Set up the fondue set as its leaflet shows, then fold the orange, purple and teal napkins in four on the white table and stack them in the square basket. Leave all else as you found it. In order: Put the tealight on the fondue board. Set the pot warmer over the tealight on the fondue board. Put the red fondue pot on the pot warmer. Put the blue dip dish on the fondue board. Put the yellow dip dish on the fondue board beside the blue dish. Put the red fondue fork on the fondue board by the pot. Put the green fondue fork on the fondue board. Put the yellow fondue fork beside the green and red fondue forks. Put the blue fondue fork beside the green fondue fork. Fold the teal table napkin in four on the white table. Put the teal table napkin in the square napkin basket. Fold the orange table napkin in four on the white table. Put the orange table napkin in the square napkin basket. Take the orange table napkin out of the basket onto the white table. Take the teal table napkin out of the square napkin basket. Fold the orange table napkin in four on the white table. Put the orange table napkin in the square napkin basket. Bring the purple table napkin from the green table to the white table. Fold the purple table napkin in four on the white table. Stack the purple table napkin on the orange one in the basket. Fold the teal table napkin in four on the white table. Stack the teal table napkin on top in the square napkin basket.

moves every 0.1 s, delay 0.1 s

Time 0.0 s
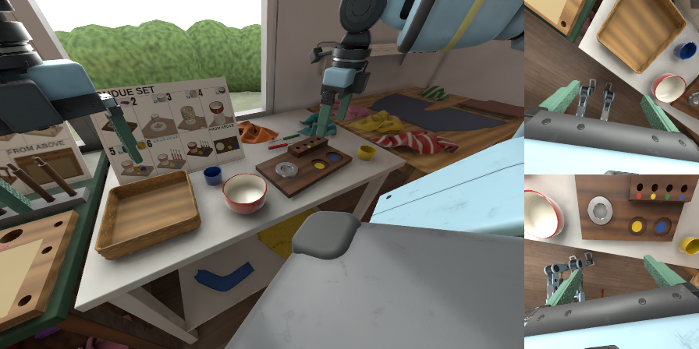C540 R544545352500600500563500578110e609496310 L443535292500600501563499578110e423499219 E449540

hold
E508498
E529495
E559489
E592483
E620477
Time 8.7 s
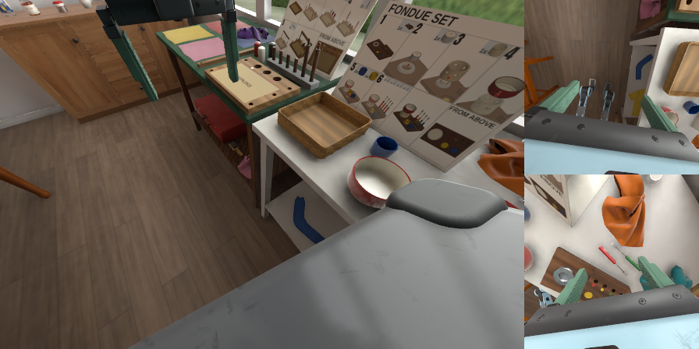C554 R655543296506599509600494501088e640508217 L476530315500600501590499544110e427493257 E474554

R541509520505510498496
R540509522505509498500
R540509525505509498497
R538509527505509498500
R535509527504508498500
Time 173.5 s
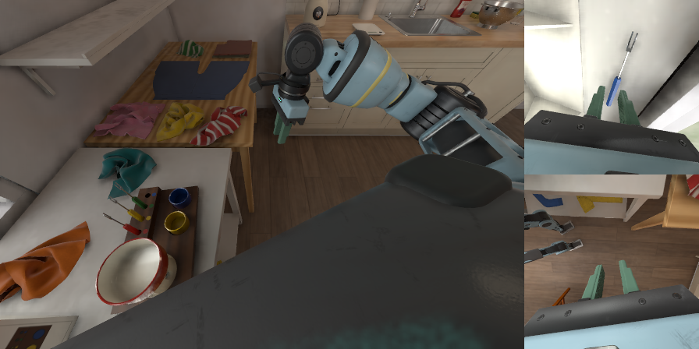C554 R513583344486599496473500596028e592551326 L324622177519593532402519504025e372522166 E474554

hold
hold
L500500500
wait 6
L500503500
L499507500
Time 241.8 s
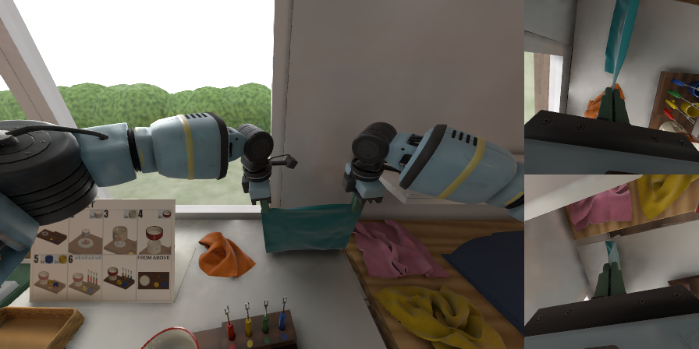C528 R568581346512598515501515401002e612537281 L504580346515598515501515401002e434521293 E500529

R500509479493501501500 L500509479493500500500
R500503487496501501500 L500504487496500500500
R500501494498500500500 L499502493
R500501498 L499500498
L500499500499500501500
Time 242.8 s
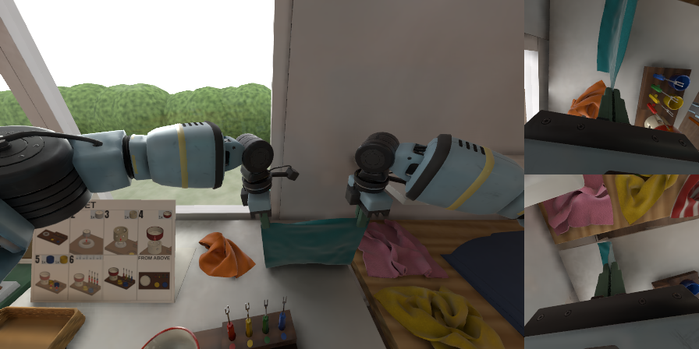C528 R568585337512599505500505400002e615539279 L504584337515599505500505400002e431522293 E500529

hold
hold
hold
hold
hold
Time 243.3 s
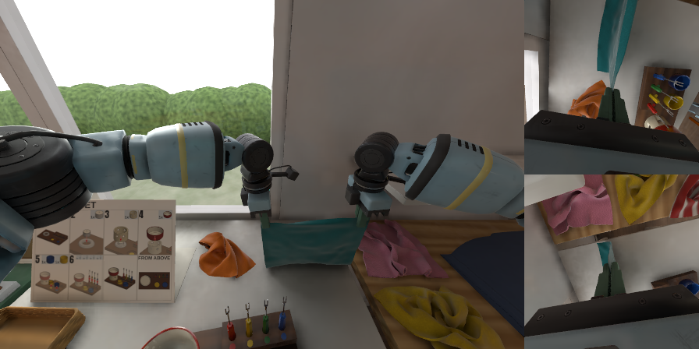C528 R568585337512599505500505400002e615539279 L504584337515599505500505400002e431522293 E500529

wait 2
R498502496500500501500 L498503496499500501500
R496505491499500502500 L495506492499500503500
R494509487498500504500 L493508488498500504500
R494511485498500505500 L493509485498500504500e496496498
R494512484497500506500 L493512483497500504500e498497499
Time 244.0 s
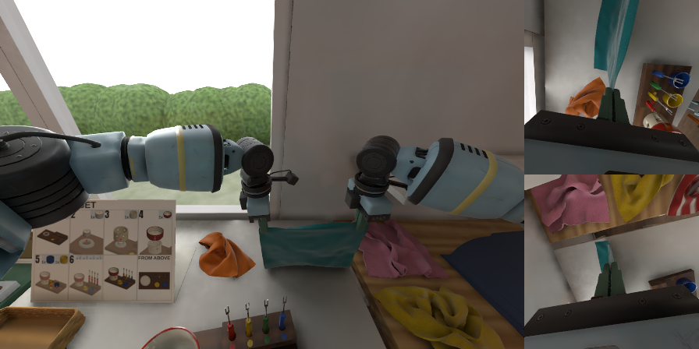C528 R566587334509600504500504400002e617540278 L502586334512599504500504400002e430522293 E500529

R495512485497500506500 L494513484497500505500
R497514485498500504500 L495514485498500504500
R498514486499500502500 L497514486499501503500
R499515486 L498515486
R500515487 L498516486
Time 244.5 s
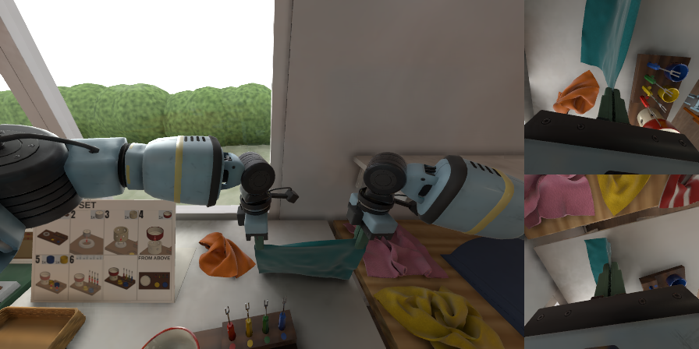C528 R564594326501600500500500400002e621545275 L499593326505600500500500400002e429522293 E500529

R500516488 L499515488
R501516490 L500515489
R502513492e504502496 L500513492
R502508495 L500509495e501500501
R501504497
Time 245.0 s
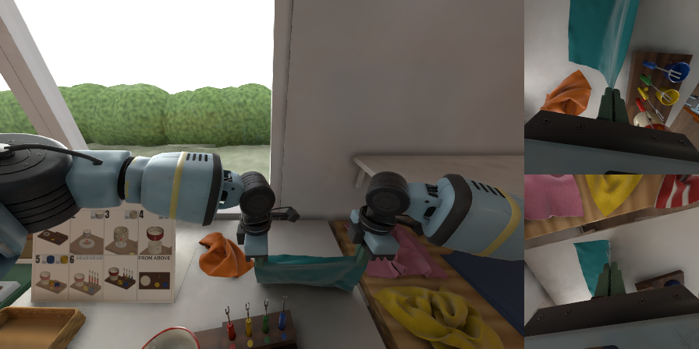C528 R563602320500600500500500400002e624548272 L499601320505600500499500400002e428525293 E500529

L500500499
hold
L500500500
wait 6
R501504503 L500504503500500500500
R502508507500501500500 L501509507
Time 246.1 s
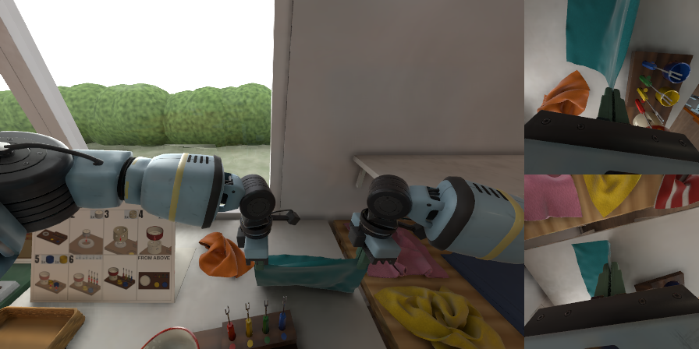C528 R564603319500600500500500400002e625548271 L500601319505600500499500400002e428524293 E500529

R502513510 L502514511500500499500
R503516512500501500500 L503516513500501499500
R503517512 L503517514500501499500
R503516512500501500500 L503517514500501499500
R502516513 L503516514
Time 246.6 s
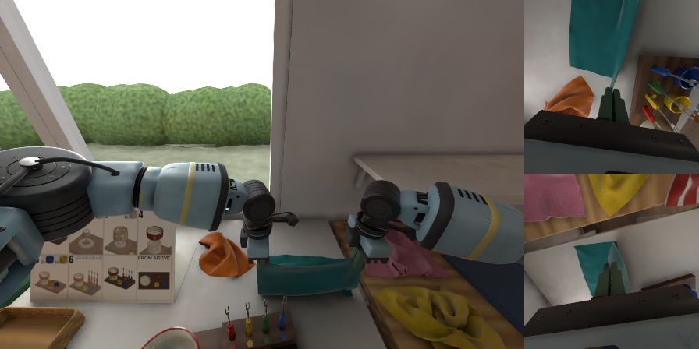C528 R565610324500600500499500400002e623551273 L501608325506600500499500400002e430530295 E500529

R502516513500501500500 L503516514500501499500
R503516513 L503516515e509511502
R503515513e494503505 L504516515501501499500
R503515512500501500500 L504515515501501499500
R502515513 L503515514500501499500
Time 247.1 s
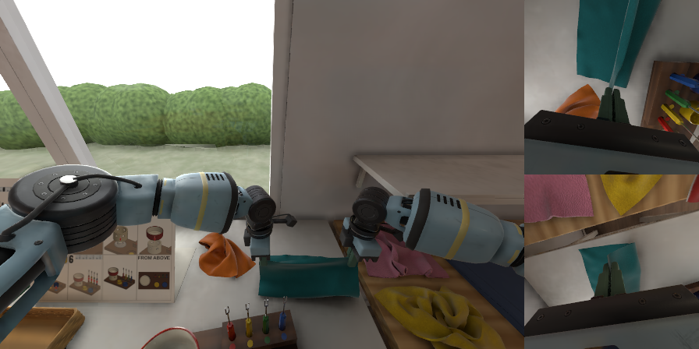C528 R566619331500600500497500400002e619554276 L503617332508600500497500400002e435537296 E500529

R502517513500501500500 L503516514500501499500
R502515513 L504516514500501499500
R502515512500501500500 L503516514
R501516513 L502516514501501499500
R501516513501501500500 L502516514501501498500
